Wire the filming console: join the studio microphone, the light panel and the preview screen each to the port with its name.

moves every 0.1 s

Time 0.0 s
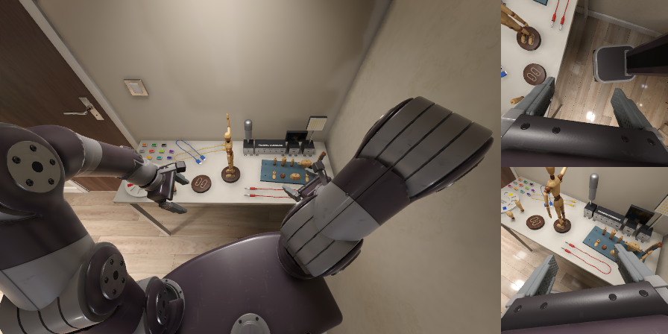C555 R535639337465562570581482556094e542537285 L439641321532594508511505401094e433534274

R500499499 L500499499
B502500497
B505500489
B511501478
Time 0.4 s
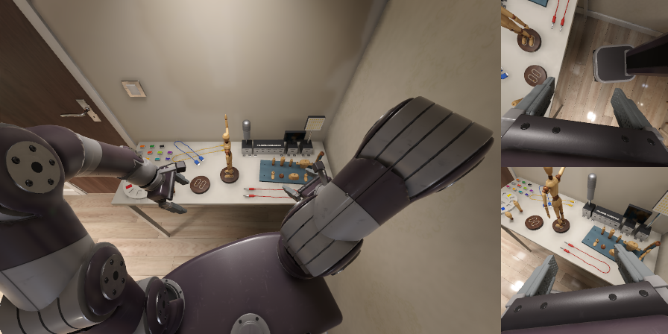C554 R535639337465562570581482556094e541537286 L439641321532594508511505401094e433534274

B517501467
B522501456
B526501447
B531501439
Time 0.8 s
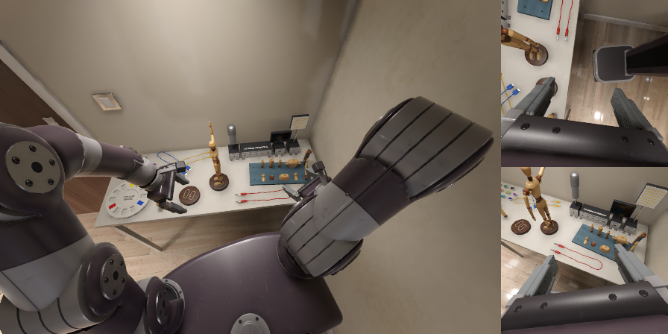C555 R535639337465562570581482556094e542537285 L439641321532594508511505401094e433534271

L500500501 B534501432
B537501426
R500500501 B539501422
B540501420
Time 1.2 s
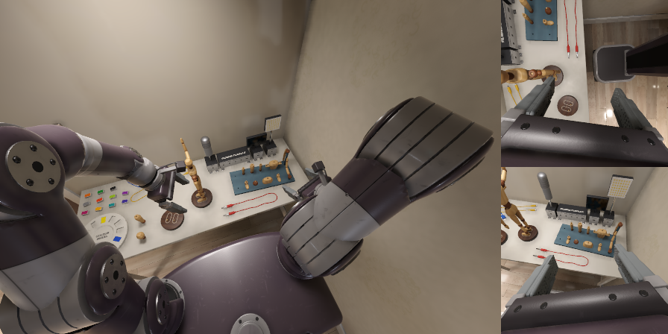C555 R535639337465562570581482556094e542537285 L439641321532594508511505401094e433534271

B540500420
B540500420
B538500423
B536501428
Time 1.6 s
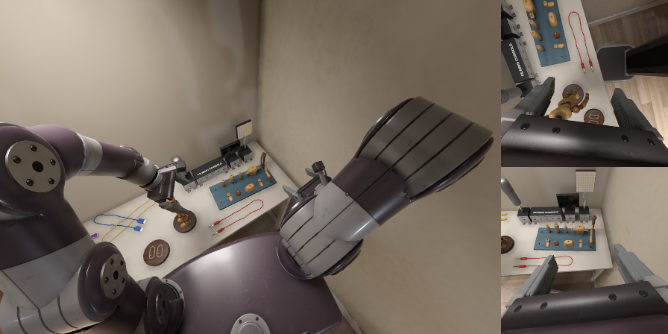C555 R535639337465562570581482556094e542537284 L439642321532594508511504401094e433534270

B533501434
B530501440
B525501449
B520501458
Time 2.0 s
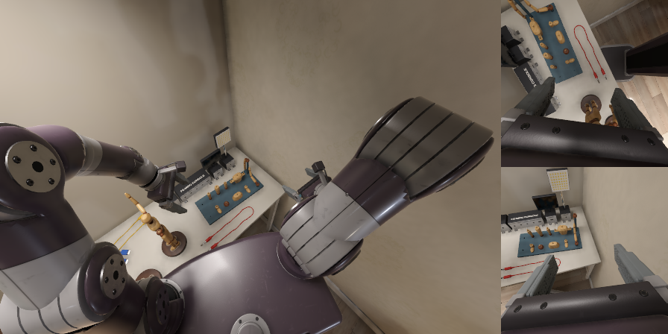C555 R535639337465562570581482557094e542537284 L439642321532594508511504401094e433534272

B515501469
B510501480
B505500491
hold
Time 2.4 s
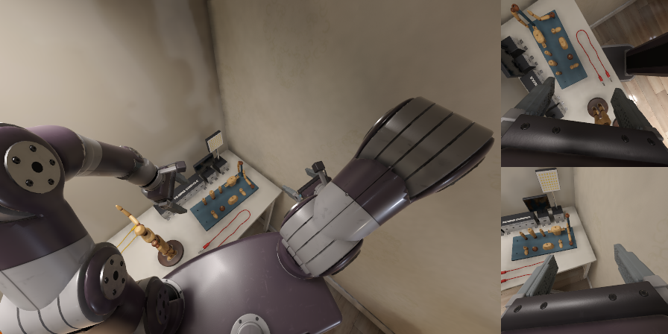C555 R535639337465562570581482556094e542537285 L439642321532594508511505401094e433534273

hold
hold
hold
hold
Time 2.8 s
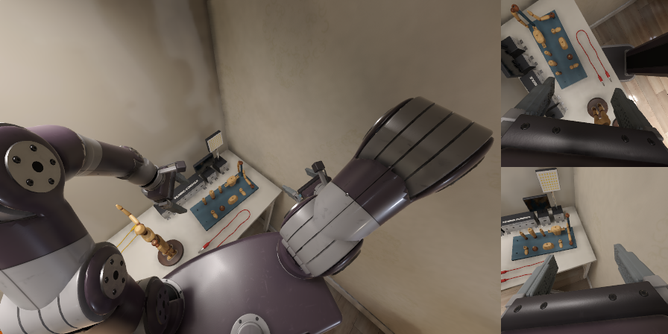C555 R535639337465562570581482556094e542537285 L439641321532594508511505401094e433534274

R492503502499495498500
R484508504497489496495
R475514506496482493500
R469518508495476491496
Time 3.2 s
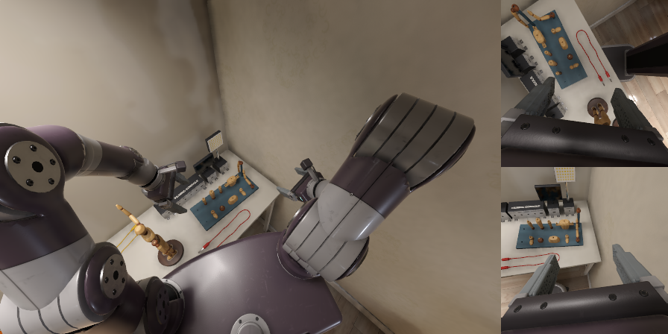C555 R527644339457568559566480572085e541538289 L439641321532594508511505401094e433534274

R465520509494473490500
R463520509493472489496
R463520509493472489500
R464521509493472489497
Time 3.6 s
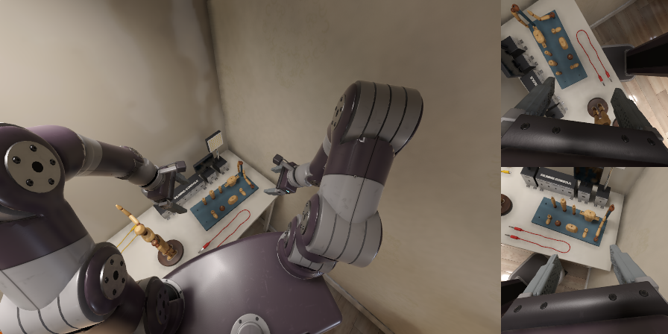C555 R512653343450581532528481594078e537540302 L439641321532594508511505401094e433534274

R465521509494471489500
R466520509494471489496
R467520509494472490500
R467519510495472490500
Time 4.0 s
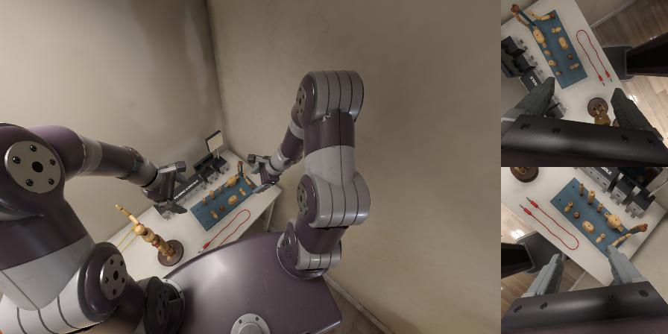C555 R498662347456590503485489598074e528545318 L439642321532594508511505401094e433534274

R468518511497471490500
R469517511499470491496
R471517512501470493500
R472516514502470494500
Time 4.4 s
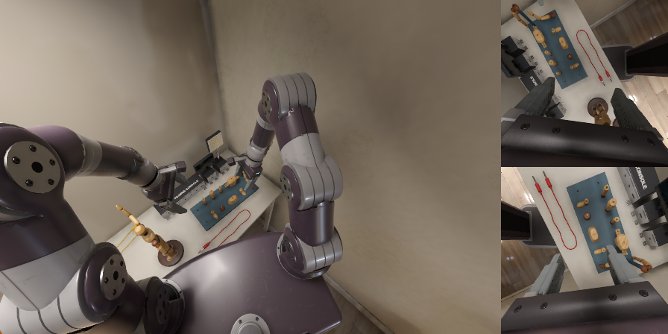C555 R485670352471595485443495582070e514552330 L439642321532594508511505401094e433534274

R473514515504470495500
R475513515506470497500
R476512516506470498500
R476512516507470498500
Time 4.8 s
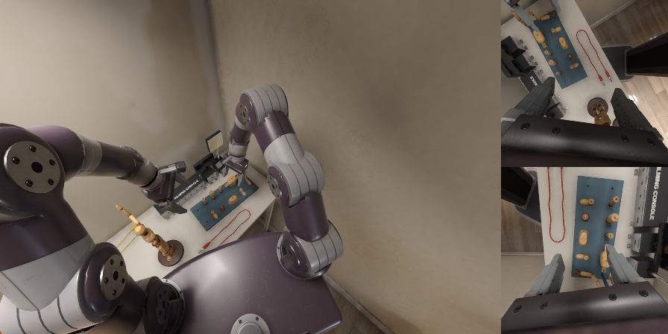C555 R474676359484597482413494548070e503561334 L439641321532594508511505401094e433534273

R476512516507470498500
R476512516507470498500
R476512517507470498500
R476512517507470498500
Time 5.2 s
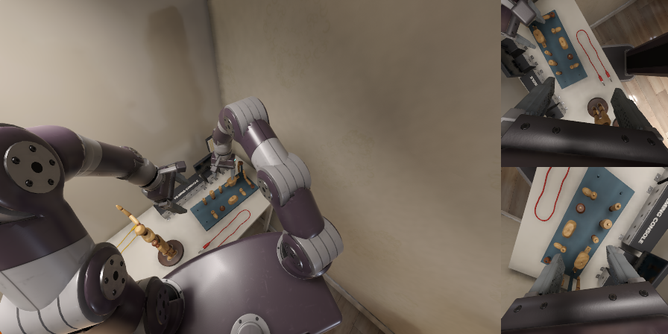C555 R464682366494599486400495505070e493570336 L439642321532594508511505401094e433534273

R476513518507470499500
R476516518507470499500
R475522518507470499500
R476529518506470499500
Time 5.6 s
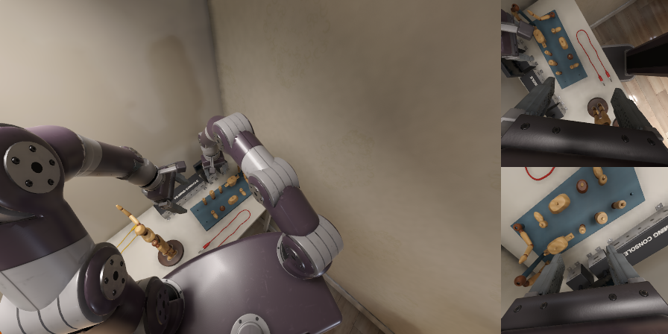C555 R453690374501600494408498461070e485583337 L439642321532594508511505401094e433534273

R478535518505473500500
R481537516504477501500
R487531511502483501500
R493523507501489501500
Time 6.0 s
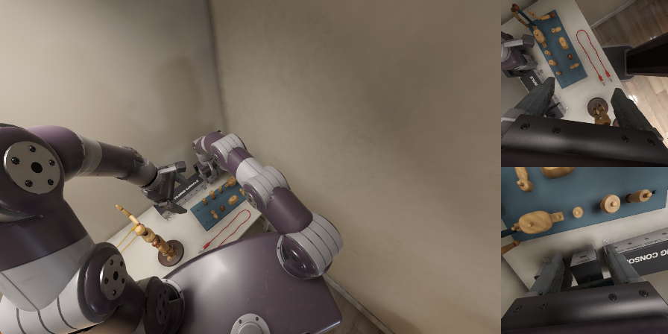C555 R446704380502600497424500435070e480603338 L439642321532594508511505401094e434534273

R497512504
R500504501501499501500
hold
hold
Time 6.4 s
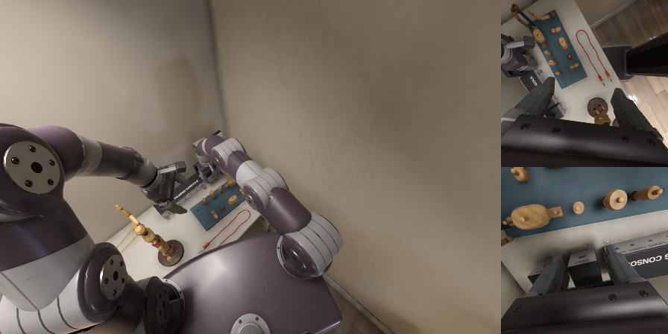C555 R445706381501600498426500433070e480608339 L439642321532594508511505401094e433534273

hold
hold
R501498499
hold
R501498499
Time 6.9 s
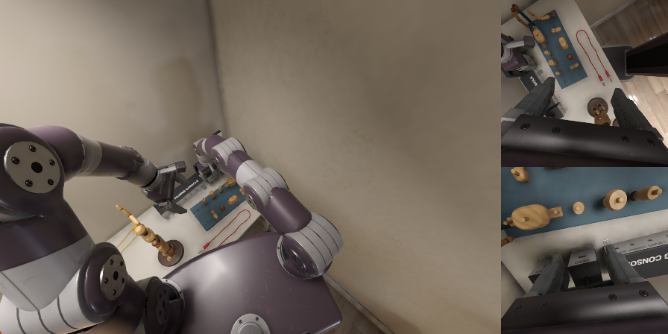C555 R446706381501600498426500433070e480607339 L439642321532594508511505401094e433534273

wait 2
R501499499
R504503497
R509509495
R511517494
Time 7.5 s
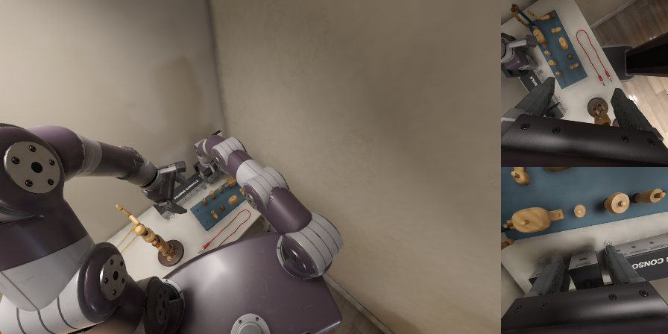C555 R447708380501600498426500433070e481607339 L439642321532594508511505401094e433534273

R508524496
R505529497
R503530498
R502527498
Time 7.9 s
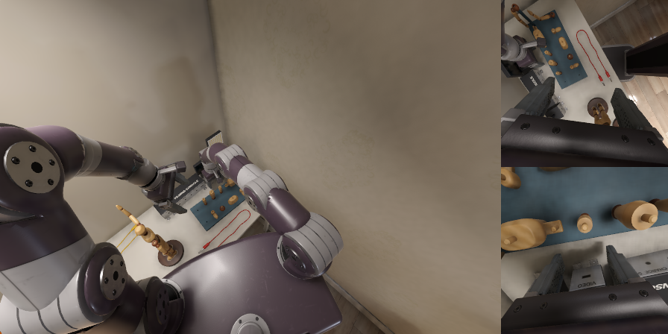C555 R449720379502600498426500433070e481617339 L439642321532594508511505401094e433534273

R502521497
R505512495
R509505492
R512500492
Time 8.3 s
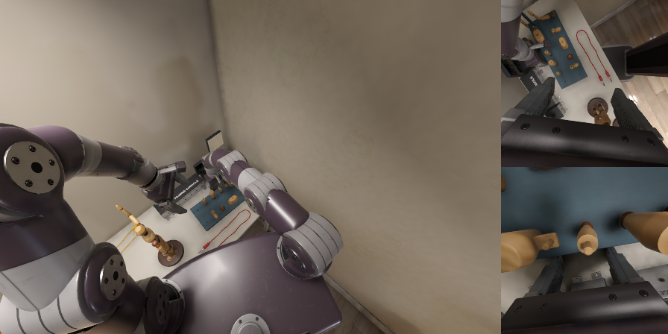C555 R451726377501600499426500433070e482621338 L439642321532594508511505401094e433534273

R514500490
R514499490
R514499490
R514499491
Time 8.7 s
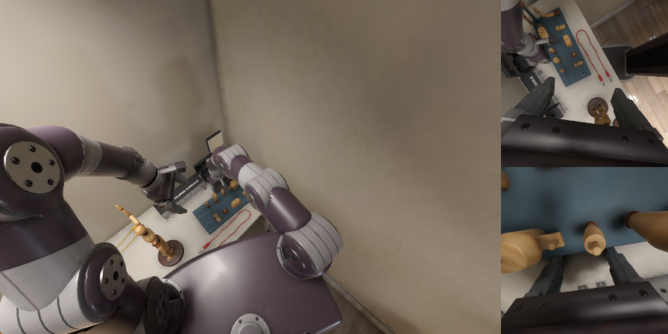C555 R456726374501600499426500433070e483615339 L439642321532594508511505401094e433534273

R514499491
R511499493
R506499495
hold
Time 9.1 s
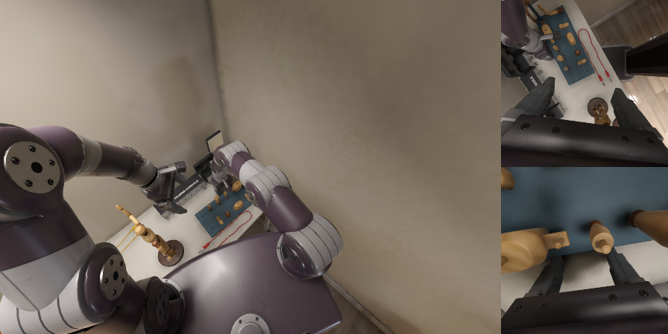C555 R460726371501600499426500433070e484612340 L439642321532594508511505401094e433534273

hold
R497492504 L493494495499498501493
R493483508500500499492 L484487490499496503477
R491470509500501500500 L472479483498494505500
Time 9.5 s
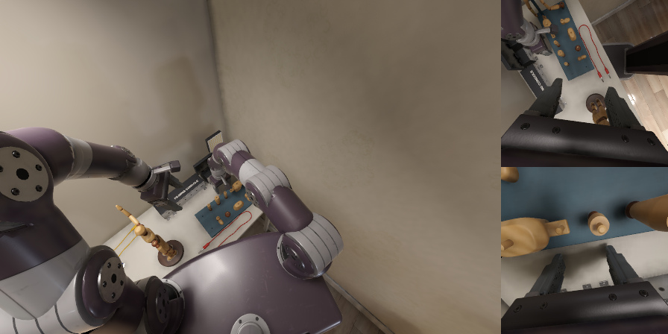C555 R458722373502600499426500433062e483611340 L434638318529595508514504401071e433532270

R493461505500503500479 L463473478497492507483
R498449501499506500500 L453471473496490508500
R503441496498509499493 L446474469495490508489
R510444490496517499500 L442484467496491508500
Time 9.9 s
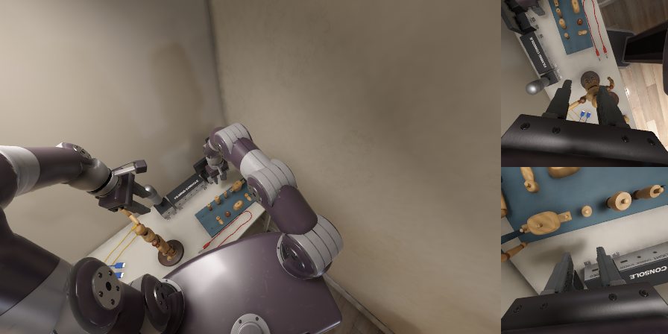C555 R458700374501600497419500441040e484593339 L414627307519598507528501404043e434529258

R516453485495524499500 L440495466496492507500
R520465483494528500500 L440509467497494506500
R522476482493530500500 L442520468498496504500
R523482482492531500500 L445527469498498503500
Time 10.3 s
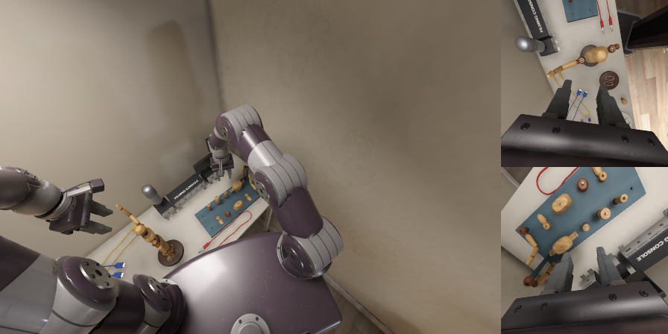C555 R466687367499599489402496479040e490577337 L389632293513599505535500406043e426530258

R522482482493531500500 L446531470498499503497
R522482481493531500500 L448537471499500502497
R522481481493531500500 L453542474
R521481482492531501500 L460548479500502500500
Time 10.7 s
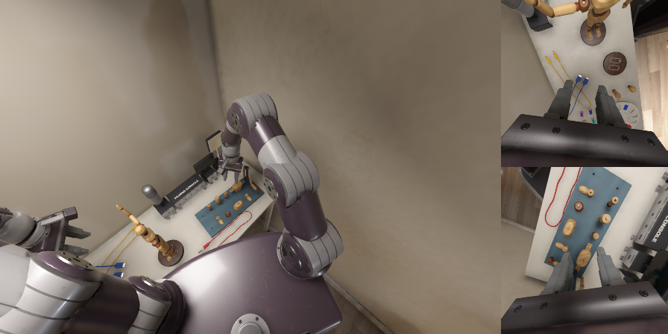C555 R475679359491598482403496524040e498567335 L369649282513599505535500406040e406538261

R520482483492531503500 L468553485500504498500
R518482483492531505500 L477558491501506496500
R516481484492530507500 L483560495501508496500
R514480485493529509500e525480495 L487562497501509495500e477528506
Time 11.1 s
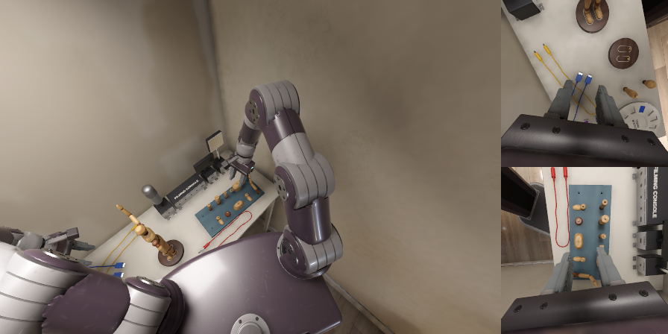C555 R481671353474594479424494565040e508558332 L359673279521598504526499403040e385556264

R513481485493528511500 L490562499502509494500
R512481486493528513500 L491563500502509493500
R509480488494527514500 L491563500502509494500
R509480488494527514500 L491558500502508495500e476561505
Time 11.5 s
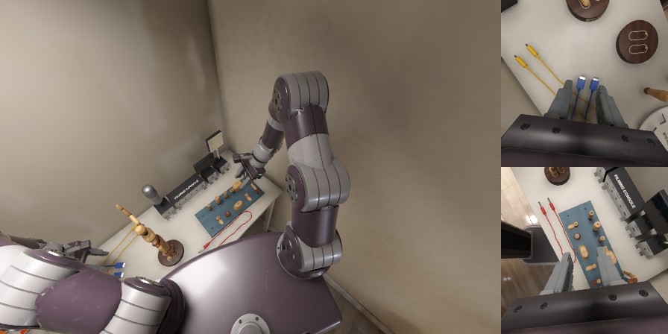C555 R485663347450585487458489590040e519551328 L355700279532595503513499401040e371582267

R509480488494527514500 L492552500501507495500e482556504
R510480489494527514500 L495540500501506497500
R510481489494527515500 L497528500501504498500
R510481490494526514500 L499513500
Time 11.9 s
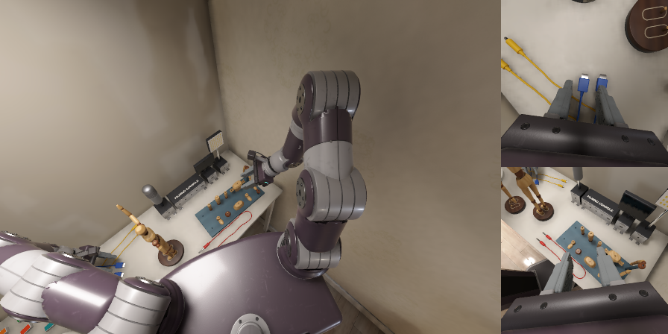C555 R489654343431572505499493600040e529546322 L352715279538592502506499400040e366601268

R510482491495524513500
R508485492496519511500 L501500500
R506490494497513507500
R503495498498507504500
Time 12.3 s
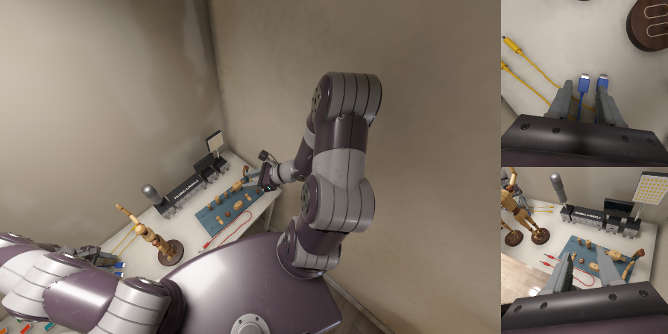C555 R491649341425563520525500597040e534545317 L352715279537593502506500400040e365603269

hold
hold
hold
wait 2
R502499498 L501498499
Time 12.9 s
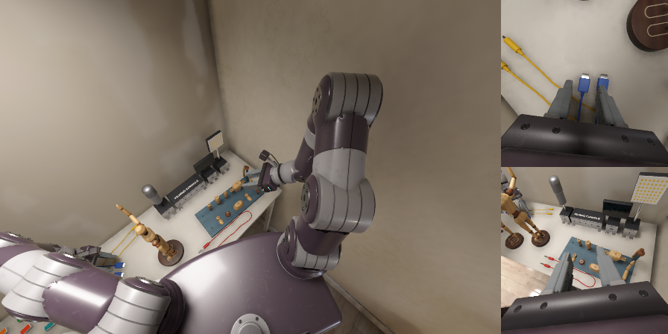C555 R491649341425563520526500597040e535545317 L352715279537593502506500400040e366603269

R502500498
L502498499
hold
hold
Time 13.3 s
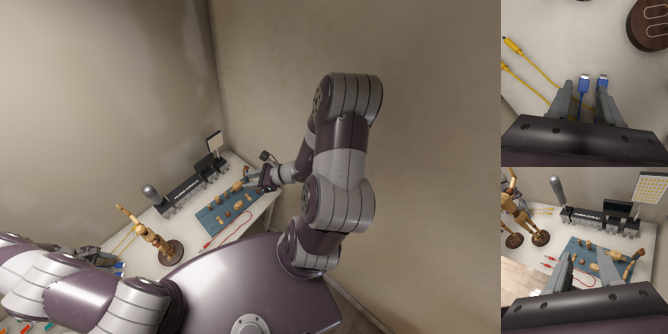C555 R491649340425563520526500597040e535545317 L352715279537593502506500400040e366602268

hold
L501507499500500500494
L501516499500500500491
L502520499
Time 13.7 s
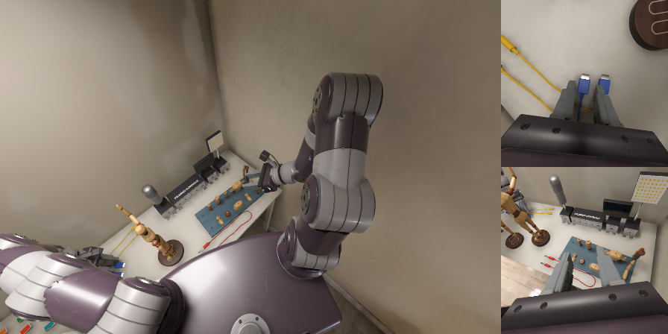C555 R491649340425563520526500597040e535545317 L352720279538593502506499400031e365606268

L501518499
L501512499
R502499499 L501506499
L501504500
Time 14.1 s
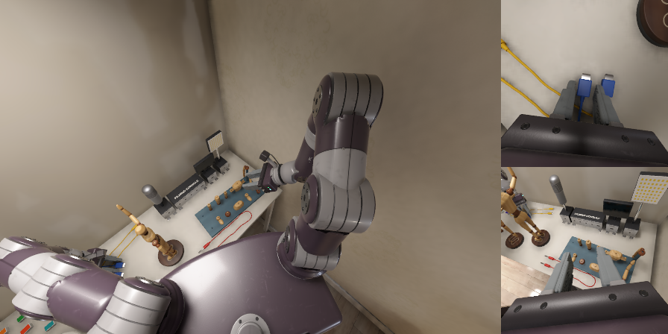C555 R492649340425563520526500597040e535545317 L352725279538593502506500400031e366612268

L501504500
L501503500
L501504499
hold
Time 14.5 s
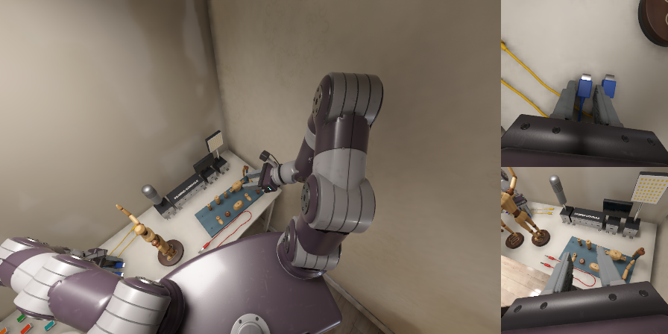C555 R491649340425563520526500597040e534545317 L352725279537593502506500400031e365613269

hold
hold
L501502499500500500495
L501501499500500500469
hold
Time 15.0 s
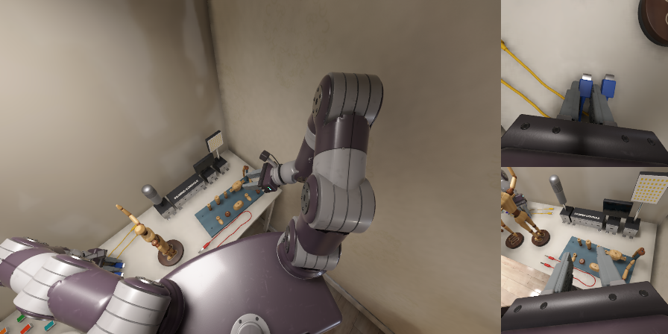C555 R491649340425563520526500597040e535545317 L352725279537593502506500400020e365613268

hold
hold
L501499500
L501491500
L501481500500499500500
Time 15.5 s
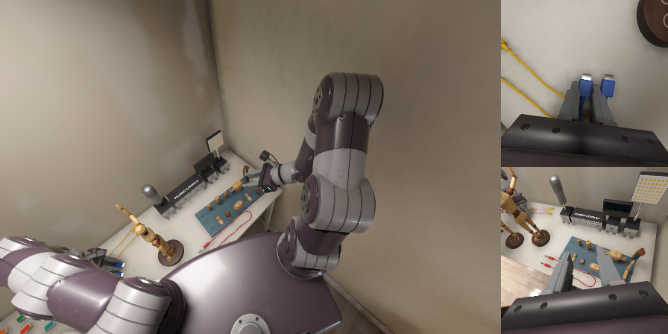C555 R492649340425563520526500597040e535545316 L352723279537593502506500400020e366611268

L500471503500494501500
L498466507500487502500
L496469511499478503500
L494474513499472503500
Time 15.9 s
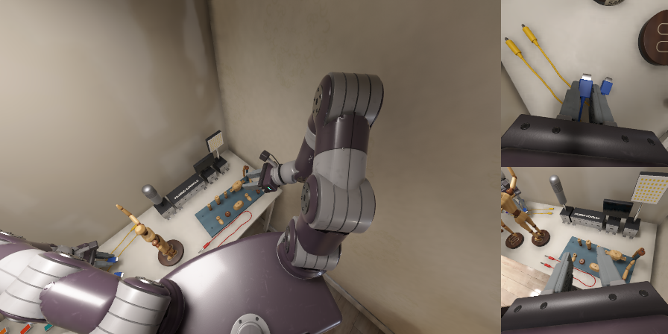C555 R491649340425563520526500597040e535545317 L351711283532594509530499404020e366598268

L492475514499470503500
L491473514499470503500
L492469513501470502500
L492465511502469500500
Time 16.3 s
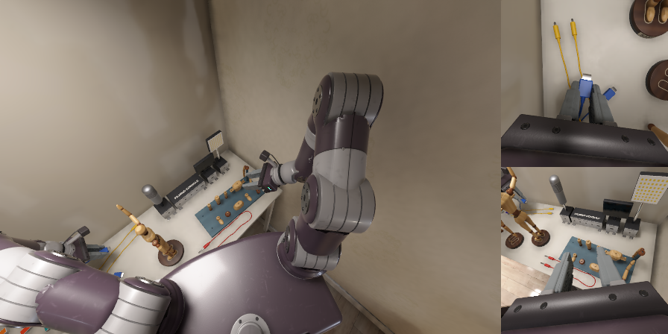C555 R491649340425563520526500597040e535545316 L347699289522595521568501427020e368586267

L490460509503469499500
L489456509504470499500
L489452509506471498500
L489449508507471497500
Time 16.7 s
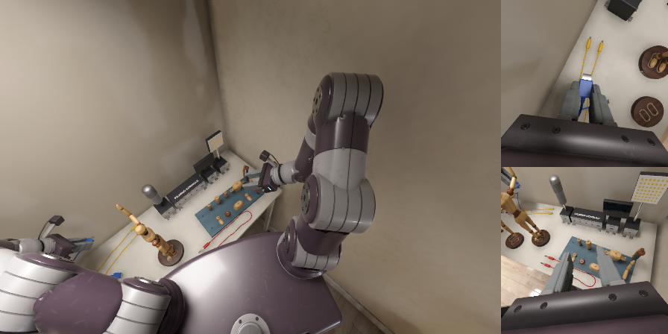C555 R491649340425563520526500597040e535545317 L342680293511593535593502464020e373571264

L489445506508471498500
L490442506508471498500
L491440505509474499500
L492440504510477500500
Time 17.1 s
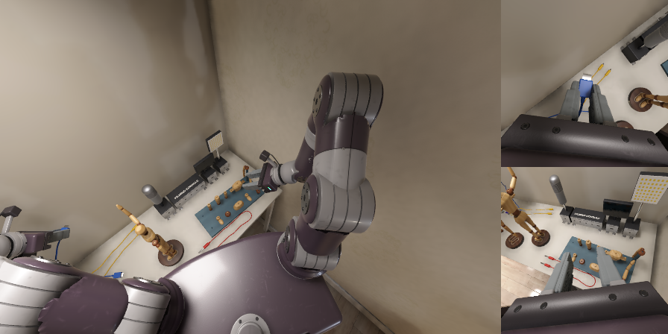C555 R491649340425563520526500597040e535545317 L337656295495588547600503505020e383555259

L493440502510479501500
L495440501510481502500
L496440500511484503500
L496440500511485504500
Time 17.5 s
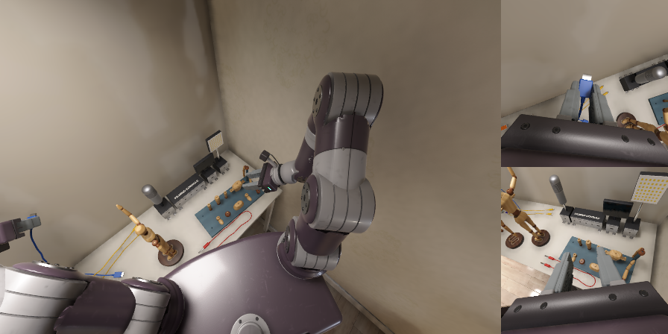C555 R491649340425563520526500597040e535545317 L334630296478579557595503532020e397541254

L495440500510485504500
L495440499510485503500
L496442499510485503500
L497447499510487503500
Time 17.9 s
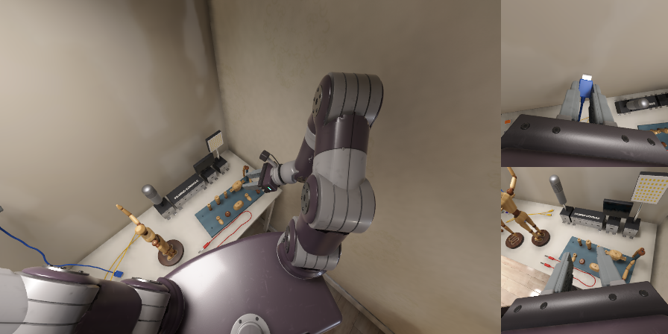C555 R491649340425563520526500597040e535545317 L332606296461569561585502553020e412533250

L498459500507490503500
L498472499505493502500
L499486500
hold
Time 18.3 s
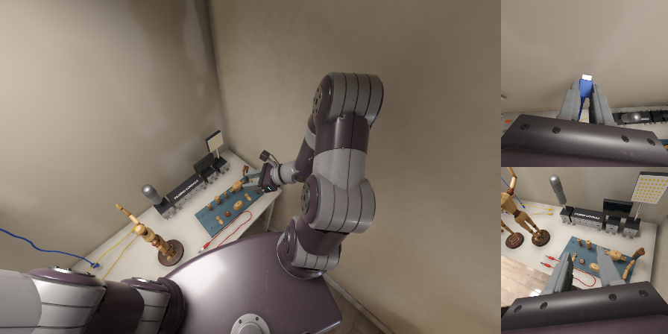C555 R491649340425563520526500597040e535545317 L331596296454564561580500560020e419530249

L500499500
hold
L501499499
hold
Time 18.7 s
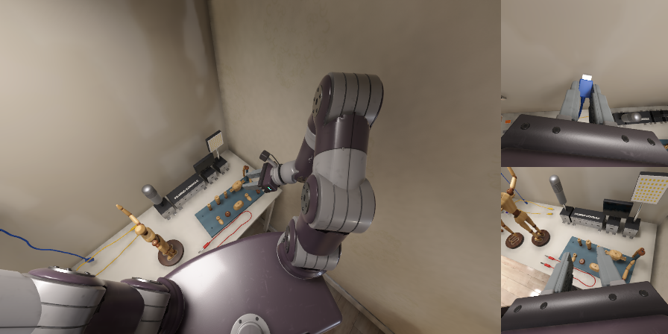C555 R491649340425563520526500597040e535545317 L331596296454564561580500560020e420530249

hold
hold
hold
hold
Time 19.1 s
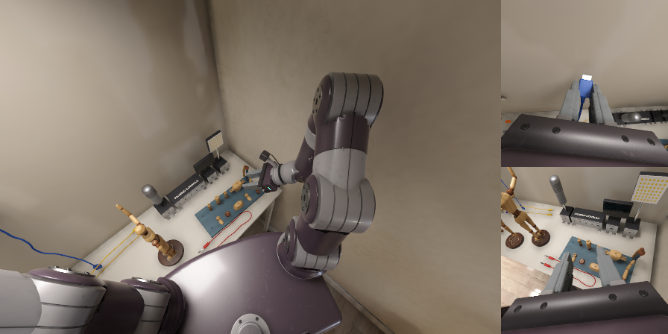C555 R491649340425563520526500597040e535545317 L331596296454564561580500560020e420530249

hold
hold
hold
hold
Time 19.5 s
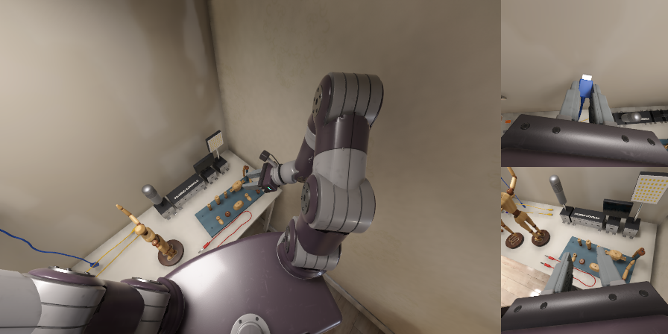C555 R491649340425563520526500597040e535545317 L331596296454564561580500560020e420530249

hold
hold
hold
hold
